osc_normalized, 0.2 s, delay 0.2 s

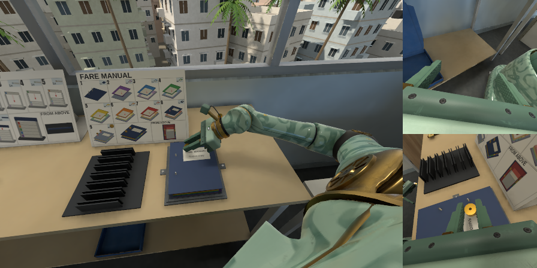R 491 -238 894, 50 64 -58, 79 -62 0, 23. L 361 246 615, 21 -85 -48, -97 -25 2, 110. Base. Head -37 43. Camera 163 -50 1304, 58 -44 -69, -61 -80 0

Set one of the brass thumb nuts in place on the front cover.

[0.055, 0.100, -0.033, 0.001, 0.000, -0.006, 0.65, 0.000, 0.000, 0.000, 0.000, 0.000, 0.000, -1.00, 0.000, 0.000, 0.000, 0.000, 0.000]
